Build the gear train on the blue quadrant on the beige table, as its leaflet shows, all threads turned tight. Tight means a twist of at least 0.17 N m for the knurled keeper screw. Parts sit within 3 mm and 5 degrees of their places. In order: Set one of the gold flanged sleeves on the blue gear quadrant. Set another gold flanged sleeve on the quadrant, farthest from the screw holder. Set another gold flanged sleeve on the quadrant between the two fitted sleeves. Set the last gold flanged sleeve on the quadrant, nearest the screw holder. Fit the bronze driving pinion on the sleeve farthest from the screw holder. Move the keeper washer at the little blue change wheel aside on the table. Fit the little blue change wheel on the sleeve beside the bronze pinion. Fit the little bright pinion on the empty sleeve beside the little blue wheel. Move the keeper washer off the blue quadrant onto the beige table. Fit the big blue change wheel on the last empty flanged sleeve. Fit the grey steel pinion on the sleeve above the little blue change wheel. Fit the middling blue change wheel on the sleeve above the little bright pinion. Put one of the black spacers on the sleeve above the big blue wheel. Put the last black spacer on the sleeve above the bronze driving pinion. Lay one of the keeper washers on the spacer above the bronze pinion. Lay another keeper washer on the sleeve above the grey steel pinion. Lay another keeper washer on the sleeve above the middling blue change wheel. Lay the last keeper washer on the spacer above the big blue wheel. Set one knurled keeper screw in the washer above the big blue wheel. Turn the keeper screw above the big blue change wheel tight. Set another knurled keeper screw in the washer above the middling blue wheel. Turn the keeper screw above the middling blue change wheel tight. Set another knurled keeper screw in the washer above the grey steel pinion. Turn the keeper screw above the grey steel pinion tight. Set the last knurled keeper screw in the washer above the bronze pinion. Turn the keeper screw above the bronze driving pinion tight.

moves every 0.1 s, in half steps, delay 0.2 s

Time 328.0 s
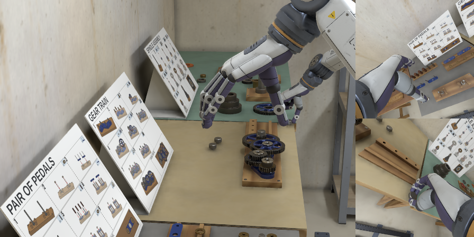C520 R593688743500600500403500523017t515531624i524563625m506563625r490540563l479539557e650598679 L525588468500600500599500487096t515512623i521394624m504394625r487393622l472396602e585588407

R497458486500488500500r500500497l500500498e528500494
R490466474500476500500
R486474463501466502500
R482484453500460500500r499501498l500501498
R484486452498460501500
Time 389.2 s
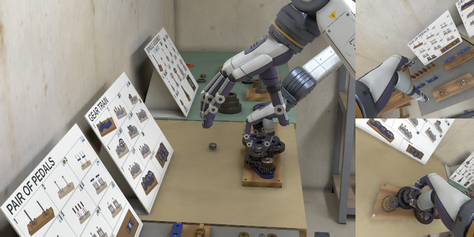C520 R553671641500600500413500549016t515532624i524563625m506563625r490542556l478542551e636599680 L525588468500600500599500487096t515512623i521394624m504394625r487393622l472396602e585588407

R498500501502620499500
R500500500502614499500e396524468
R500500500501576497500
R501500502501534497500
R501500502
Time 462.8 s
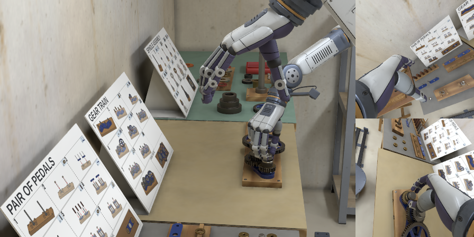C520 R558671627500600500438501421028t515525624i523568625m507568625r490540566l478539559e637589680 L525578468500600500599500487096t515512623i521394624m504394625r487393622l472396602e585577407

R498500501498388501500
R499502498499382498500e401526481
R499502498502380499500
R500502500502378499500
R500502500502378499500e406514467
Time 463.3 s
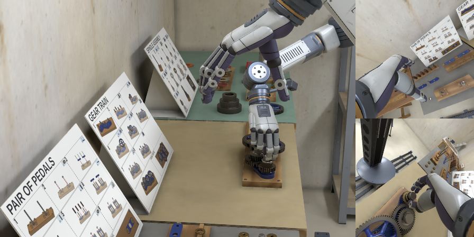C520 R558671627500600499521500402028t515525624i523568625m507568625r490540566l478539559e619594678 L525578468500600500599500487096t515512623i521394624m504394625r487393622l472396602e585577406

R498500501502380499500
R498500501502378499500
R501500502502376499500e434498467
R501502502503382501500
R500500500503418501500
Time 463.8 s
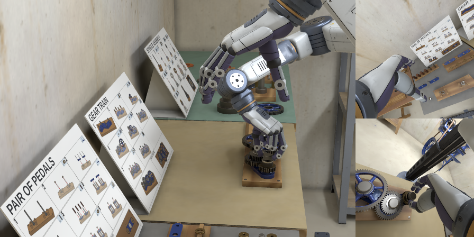C520 R558671626500600499594500466028t515525624i523568625m507568625r490540566l478539559e598598671 L525578468500600500599500487096t515512623i521394624m504394625r487393622l472396602e585578407

hold
hold
R498502501500500500500
hold
hold
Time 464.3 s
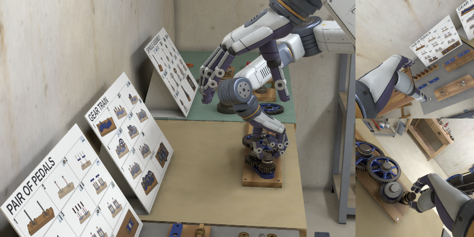C520 R558671627500600500597500522028t515525624i523568625m507568625r490540566l478539559e590597667 L525578467500600500599500487096t515512623i521394624m504394625r487393622l472396602e585578407

Rt500505500i500491500m500495500
hold
Ri500495500m500495500
Rt500499500i500501500m500495500
R500500500t500502500i500498500m500499500
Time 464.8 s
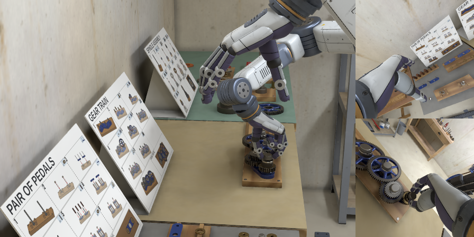C520 R557671627500600500597500523020t515528624i524563626m507565625r490540566l478539559e590597667 L525578467500600500599500487096t515512623i521394624m504394625r487393622l472396602e585578407

Rt501507499i499495499m500499499r500500499l501500499
Rt501508498r500500497l501500497
Rt501508498m499497499
R500500500500520500500r500500497l500500498
R502500499500564500500r500500497l500500498
R503500501500602500500i500495498r500500497l500501498
R501500502500620500500t501508498r500500497l501501498e556498530
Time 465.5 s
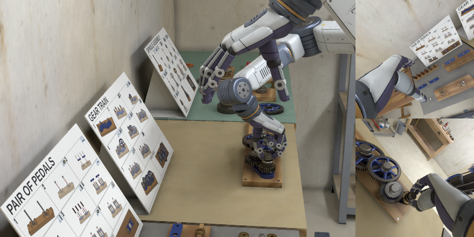C520 R557671627500600500598500519018t515529624i524562626m506563625r490540563l479539556e591597667 L525578467500600500599500487096t515512623i521394624m504394625r487393622l472396602e585578407

R501500502498620501500t501509498m500497499r500500497l500501498
R502500499498620501500t502510497m500497498r500501497l500501498
R502500499500620500500t502511497i498494498m500496498l500501498
R502500499500620500500e596478533
R502498499501620502500r499501499
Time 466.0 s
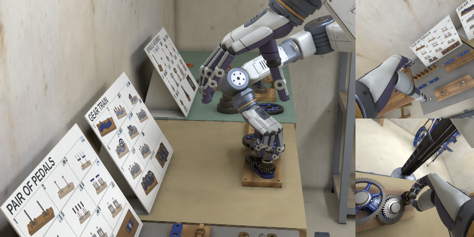C520 R558671627500600500574500432017t514530624i524561625m506563625r491540558l479541553e605597674 L525578468500600500599500487096t515512623i521394624m504394625r487393622l472396602e585578407

R502498499501622502500
R500498500499616503500
R500498500499604503500t503510497r500502499l500500499
R500498500501596502500
R500498500501584502500
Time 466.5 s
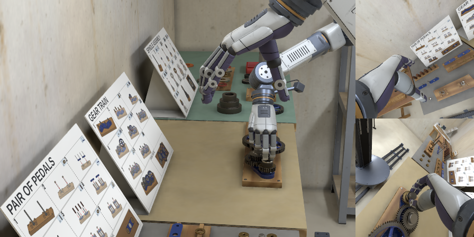C520 R558671627501600501481501402017t514530624i524562625m506563625r490541557l479542551e628592680 L525578468500600500599500487096t515512623i521394624m504394625r487393622l472396602e585578407

R500498500501572502500
R500498500501564502500
R500498500500560500500
R500498500500560500500
R500498500500562500500
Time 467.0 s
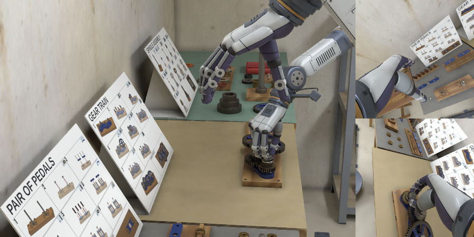C520 R558671627500600501423501436017t515530624i524562625m506563625r490543556l478542551e639588680 L525578467500600500599500487096t515512623i521394624m504394625r487393622l472396602e585578407

R500498500500562500500
R500498500500564500500
R500498500500576500500
R498498501501590502500
R498498501501604502500e421536495
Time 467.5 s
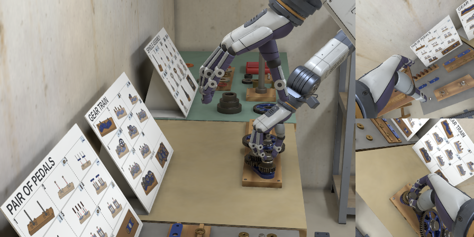C520 R558671626501600500402501482017t515531624i524562625m506563625r490543556l478542551e639589680 L525578467500600500599500487096t515512623i521394624m504394625r487393622l472396602e585578407

R498498501501612502500
R499498503500620500500
R499500503502622499500
R499500503501624497500e383556456
R501500502501622497500
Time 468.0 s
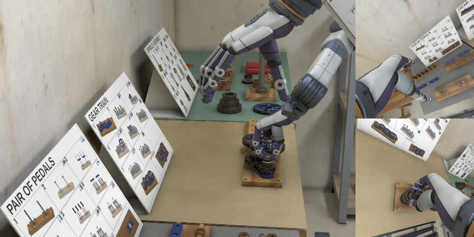C520 R558671626500600499422500563017t515530624i524562625m506563625r490543556l478542551e621598678 L525578468500600500599500487096t515512623i521394624m504394625r487393622l472396602e585578407

R501500502501596497500
R502500499501554497500
hold
R503500501500504500500
hold
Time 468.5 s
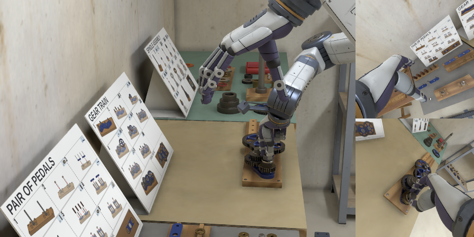C520 R557671626500600500495500600017t515530624i524561625m506562625r490543556l478542551e601609670 L524578467500600500599500487096t515512623i521394624m504394625r487393622l472396602e585578407

hold
R500500500499496498500t500508498i499495499m500497499
R501500502499488498500t500502500i500498500m500499500
R501500502500454500500t500499500i500501500m500501500
R503500501500414500500t500497500i500503500m500503500e552460532
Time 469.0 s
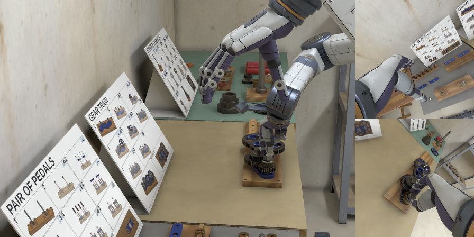C520 R557671626500600500496500600017t515530624i524562625m506562625r490543556l478542551e601609670 L525578467500600500599500487096t515512623i521394624m504394625r487393622l472396602e585578407

R502498499500388500500t500497500i500504500m500504500
R502498499500380500500
R500498500499380503500t500499500i500504500m500503500r500499502l500499501
R500498500498378501500r500498504l500499503
R500496500498384501500r500499503l501498506
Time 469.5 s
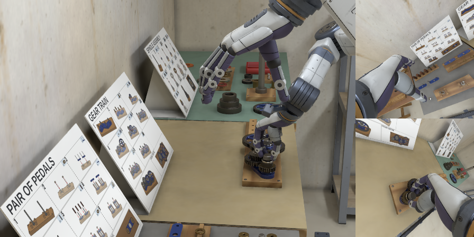C520 R558671627501600500435501576025t515526624i524565626m506566625r490543556l478542551e615601677 L525578468500600500599500487096t515512623i521394624m504394625r487393622l472396602e585578407

R502498499498390501500r500499506
R500498500499404503500t500499500
R498498501499422503500m501501500r500500503l500500502
R498498501498434501500r500500502l500500502
R500500500498438501500r500500502
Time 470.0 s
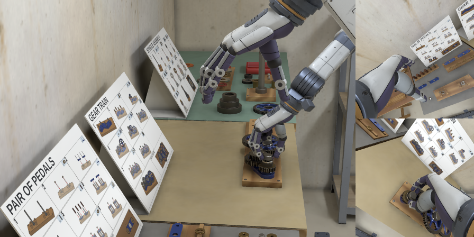C520 R558671626501600501400501492028t515525624i524568626m506568625r490541563l479539557e638589680 L525578468500600500599500487096t515512623i521394624m504394625r487393622l472396602e585578407

R498498501498438501500l500500502
R498500501498438501500r500499501
R498500501500440500500
R500500500500438500500
R502500499500430500500
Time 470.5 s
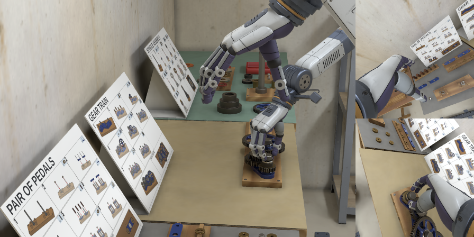C520 R558671627501600500418501443029t515525624i524568626m507569625r490541565l478539559e640588680 L525578468500600500599500487096t515512623i521394624m504394625r487393622l472396602e585578407

R501500497498418501500
R499500498498408501500e437516498
R499502498498394501500
R497500499500384500500
R500502500500378500500
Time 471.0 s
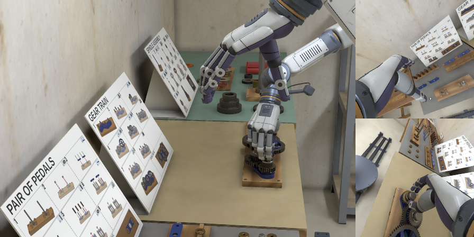C520 R558671627500600500467500406029t515525624i524568626m507569625r490540566l478539560e631591680 L525578468500600500599500487096t515512623i521394624m504394625r487393622l472396602e585578407

R500502500500378500500e401520475
R500502500502378499500
R500500500502376499500
R500500500502380499500e416510463
R500502500502380499500
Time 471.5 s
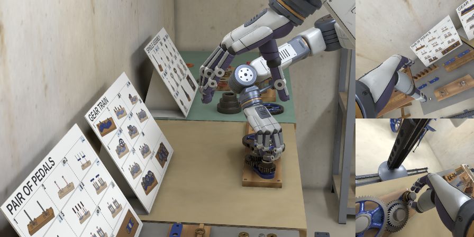C520 R558671626499600499562500421029t515525624i524568626m507569625r490540566l478539560e608596676 L525578468500600500599500487096t515512623i521394624m504394625r487393622l472396602e585578407

R499502503503378501500e434500465
R498502501503388501500
R500500500503428501500
R500500500502470499500
hold
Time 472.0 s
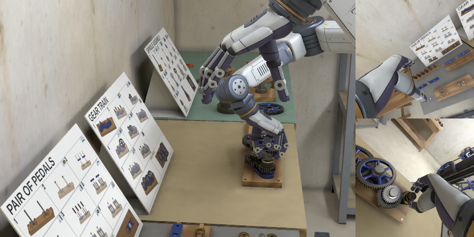C520 R558671627500600499600500509029t515525624i524568626m507569625r490540566l478539560e592597668 L525578467500600500599500487096t515512623i521394624m504394625r487393622l472396602e585578407

R500502500500500500500
Ri500498500m500499500
Rt500509500i500494500m500490500
hold
Rt500504500i500494500m500495500
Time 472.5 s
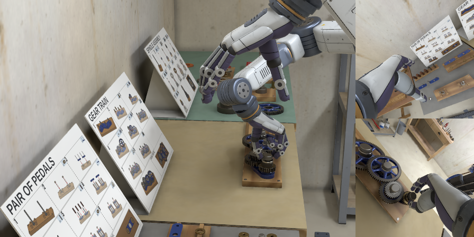C520 R558671627500600500597500523028t515525624i524568626m507569625r490540566l478539560e590597667 L525578468500600500599500487096t515512623i521394624m504394625r487393622l472396602e585578407

R501500502i500499499m499499499
Rt500506498i499498499m499497498r500501499l501500499
Rt501511497i499496499m499496498r500500497l501500497
R500500500500528500500t501508498i499498500m500497499
R502500499500572500500i500498499r500500497l501500497e525500514
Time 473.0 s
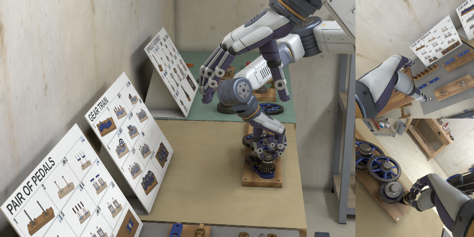C520 R558671627500600500597500522019t515529624i524563625m506563625r490540565l479539560e590597667 L525578468500600500599500487096t515512623i521394624m504394625r487393622l472396602e585578407

R503500501500606500500r500500497
R501500502500620500500r500500497l500500498
R503500501500622500500t502508498r500500497l500500498e571492535
R503500501500622500500t502509497i499496499m500496498l500500498
R502498499500622500500t502510497m500495498r500501498l500501498
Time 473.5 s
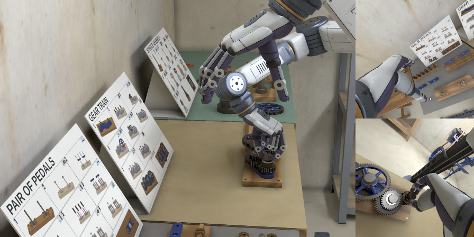C520 R558671626500600500593500464018t514529624i524562625m506563625r490540561l479539555e598598671 L525578468500600500599500487096t515512623i521394624m504394625r487393622l472396602e585577406

R502498499498622501500r500501498l500501498
R502498499499622503500
R503498501501622502500r499501499l500501499
R502496499500616500500
R502496499498606501500
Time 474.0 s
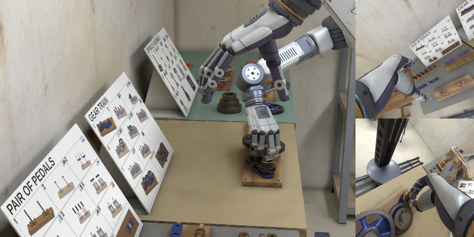C520 R558671627500600500518500402017t514530624i524562625m506562625r491541557l479540552e619595678 L525578468500600500599500487096t515512623i521394624m504394625r487393622l472396602e585578407

R502498499501596502500t503510498r500501499l500501499
R502498499501582502500
R502496499501570502500
R502498499499562503500
R502498499501560502500
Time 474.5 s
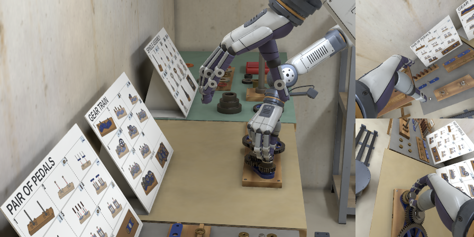C520 R558671627501600501437501422017t514530624i524563625m506563625r490542556l478542551e637589680 L525578468500600500599500487096t515512623i521394624m504394625r487393622l472396602e585578407

R501498497500560500500
R501498497500562500500
R499498498500562500500
R499498498501566502500
R499498498501578502500
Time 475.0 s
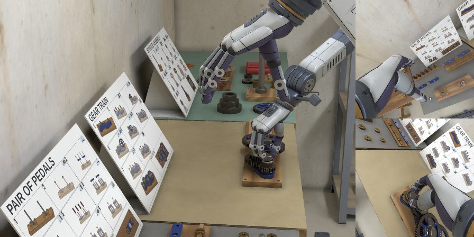C520 R558671627501600500407501464017t515531624i524563625m506563625r490542556l478542551e640588680 L525578468500600500599500487096t515512623i521394624m504394625r487393622l472396602e585578407

R499498498501592502500e444528500
R497498499500606500500
R497498499500614500500
R498500501502620499500e378556475
R498500501502620499500
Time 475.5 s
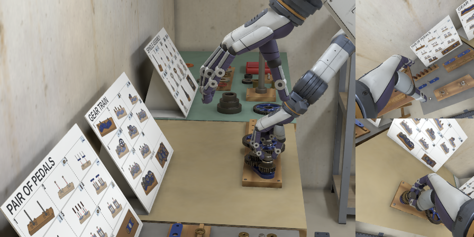C520 R558671627500600499405500532017t515530624i524563625m506563625r490542556l478542551e631593680 L525578468500600500599500487096t515512623i521394624m504394625r487393622l472396602e585578407

R498500501502622499500
R498500501501620497500e406552454
R500500500501588497500
R500498500501546497500
hold
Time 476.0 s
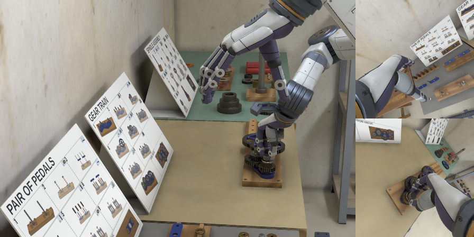C520 R558672626499600499476500597017t515530624i524562625m506562625r490542556l478542551e605607672 L525578467500600500599500487096t515512623i521394624m504394625r487393622l472396602e585578407

hold
hold
Rt501507498i499497499m500497499r500501500
R498500501500490500500t500502500i500499500m500499500r500501500
R498500501500454500500t500498500i500502500m500502500r500499500
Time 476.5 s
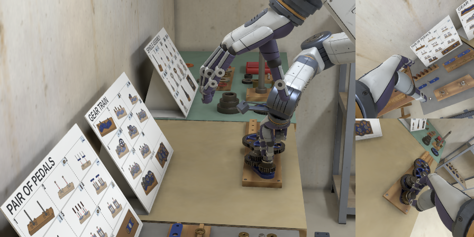C520 R558671626500600500496500600017t515530624i524562625m506562625r490542556l478542551e601609670 L525578468500600500599500487096t515512623i521394624m504394625r487393622l472396602e585578407

R500500500500414500500t500497500i500504500m500504500r500499500
R502498499500388500500t500496500i500505500m500504500
R502498499500382500500m500503500e602440543
R502498499500380500500m500502500r500499502l500499501
R502498499500378500500i500501500m500502500r500499506l501497503
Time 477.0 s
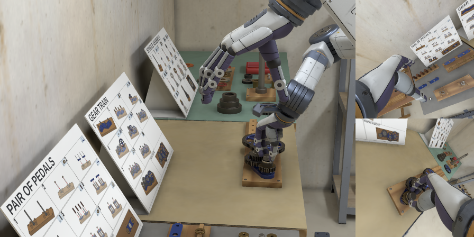C520 R557671626500600500450500587025t515526624i524566625m506566625r490542556l478542551e610604675 L525578467500600500599500487096t515512623i521394624m504394625r487393622l472396602e585578407

R502498499498386501500l500499504
R502498499498392501500l500499503
R500500500498406501500r500500502l500501504
R498500501498420501500r500500502
R498500501498432501500r500500502
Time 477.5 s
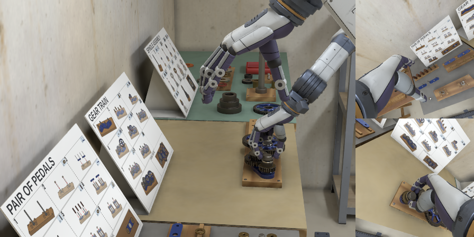C520 R558671626501600501400501509029t515524625i524568625m506569625r490541562l478540555e635591680 L525578468500600500599500487096t515512623i521394624m504394625r487393622l472396602e585578407

R498500501498438501500r500500502l500500501
R501498502498438501500r500500502
R501498502498438501500
R500500500500440500500l501499502
R499502498500440500500
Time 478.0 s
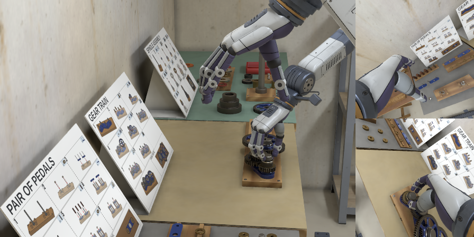C520 R558671627500600500413501451029t515524625i524568625m506569625r490541565l478540558e640588680 L525578468500600500599500487096t515512623i521394624m504394625r487393622l472396602e585578407

R499502498500430500500l500499501
R499500498498418501500l500499500
R499500498498406501500e437514498
R500500500500396500500
R500500500500384500500
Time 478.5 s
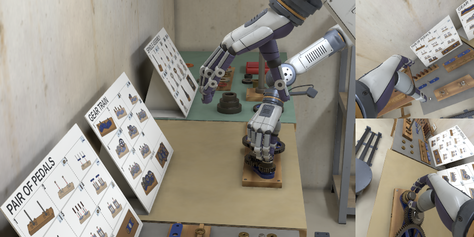C520 R558671627500600501453500412029t515524625i524568625m506569625r490541566l478539560e634590680 L525578468500600500599500487096t515512623i521394624m504394625r487393622l472396602e585578407

R500502500500380500500
R500502500499378498500e396524473
R500502500502378499500
R500502500502380499500e406510465
R500502500502378499500
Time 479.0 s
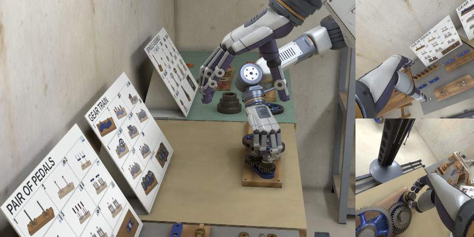C520 R558671627499600499544499410029t515524625i524568625m506569625r490541566l479539560e613595677 L525578468500600500599500487096t515512623i521394624m504394625r487393622l472396602e585577407

R498500501502378499500
R498500501503378501500e436500466
R500500500503388501500
R500500500503428501500
hold
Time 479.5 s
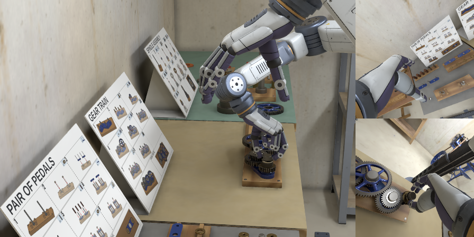C520 R557671626500600499600500491029t515524625i524568625m506569625r490541566l479539560e594597669 L525578468500600500599500487096t515512623i521394624m504394625r487393622l472396602e585577407

hold
R501502502
hold
hold
Rt500506500i500496500m500495500
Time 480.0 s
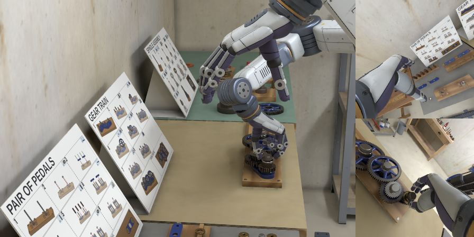C520 R557671627500600500597500522029t515524625i524568625m506569625r490541566l479539560e590597667 L525578468500600500599500487096t515512623i521394624m504394625r487393622l472396602e585577407

hold
Rt500506500i500495500m500495500
Rt501500500i500495500m500495500
Ri500495500m500499500
Rt500505499i500500499m500499499
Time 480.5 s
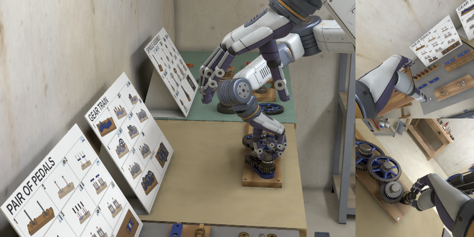C520 R557671627500600500598500522020t515529625i524564625m506564626r490541566l479539560e590597667 L525578468500600500599500487096t515512623i521394624m504394625r487393622l472396602e585577407

Rt500511497i499499499m500497498r500500499l500501498
Rt501513497i499498499m500496498r500500497l501500497
R500500500500510500500t501510498l501501497
R502500499500548500500r500500497l501501497
R502500499500590500500r500500497e536502521
R502500499500616500500r500500497l500500498
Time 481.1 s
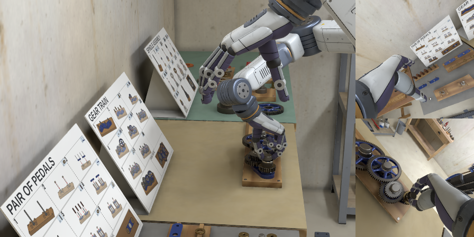C520 R557671627500600500598500520017t515531624i524563625m506564625r490540563l479539557e590597667 L525578467500600500599500487096t515512623i521394624m504394625r487393622l472396602e585577406

R502500499498622501500t501510497i499496499r500500497l500500498
R502500499498620501500t501511497m500495498l500500498e575490536
R502500499498622501500t501512496r500501497l500501498
R502500499500622500500i499496499l500501498
R502498499500622500500
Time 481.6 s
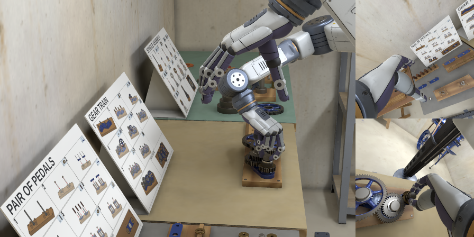C520 R558672627500600500578500437017t515530625i523563625m507563625r490540559l479540553e603597674 L525578468500600500599500487096t515512623i521394624m504394625r487393622l472396602e585578407

R500498500499620503500r499501499l500501499
R499498498499618503500
R499496498501608502500
R500498500501600502500
R500498500501588502500
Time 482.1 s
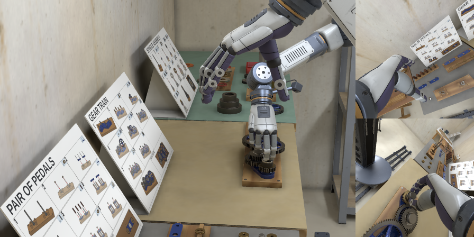C520 R558672627500600500487500401017t514531624i523563625m507564625r490542556l478542551e626593680 L525578468500600500599500487096t515512623i521394624m504394625r487393622l472396602e585578407

R500496500498574501500
R497498499498566501500
R497498499500562500500
R499498498500560500500
R500498500500562500500
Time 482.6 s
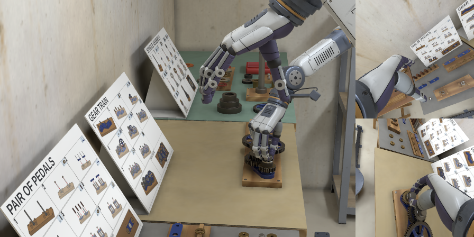C520 R558671627500600500425500433017t515531624i523563625m507564625r490542556l478542551e639589680 L525578467500600500599500487096t515512623i521394624m504394625r487393622l472396602e585578407

R498498501500562500500
R498498501501562502500
R498498501502572499500
R498498501500586500500e451520499
R498498501500600500500t502510498i500494499m499493498r500501499
